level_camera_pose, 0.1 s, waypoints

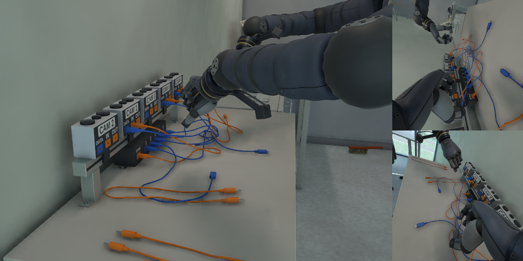R 127 251 1099, 10 98 -15, -78 -2 -63, 15, tips 17 26 106, 17 68 107, 7 44 74, -10 40 66, -22 39 59. L -20 248 835, -61 75 25, -22 14 -96, 12, tips 17 -28 106, 17 -66 107, 6 -44 74, -10 -40 66, -21 -39 59. Base. Camera 397, 0 31 95, 100 -1 0
R532563525510598485422498437015t500500500i500500500m500500500r500500500l500500500 L495562459439575525478514404012t500500500i500500500m500500500r500500500l500500500 B500500500

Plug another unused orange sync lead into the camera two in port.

R531560518509598481413498451011t500504499i500496499m500500498r500500498l501500499 L495561457440575529469513406012t500501500
